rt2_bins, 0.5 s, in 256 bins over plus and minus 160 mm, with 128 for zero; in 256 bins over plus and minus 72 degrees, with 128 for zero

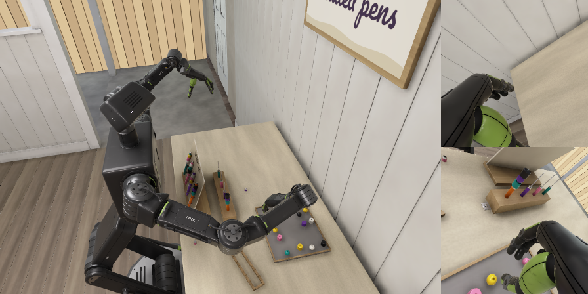R 516 -204 89, -1 1 -100, -56 83 1, 29, tips 15 25 124, 24 69 126, 6 69 125, -10 40 66, -22 39 60. L 339 432 347, 0 0 -100, -99 -10 0, 96, tips 15 12 123, 21 -106 124, 4 -106 125, -13 -107 122, -28 -104 102. Base. Camera 205 -893 1035, 13 78 -62, 98 -20 -5

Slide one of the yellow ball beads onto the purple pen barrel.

0 134 122 102 128 128 135 177 128 128 128 128 128 128 128 128 128 128 128 128 128 128 128 128 128 128 128 128 128 0 128 128 128 128 128 128 128 128 128 128 128 128 128 128 128 128 128 128
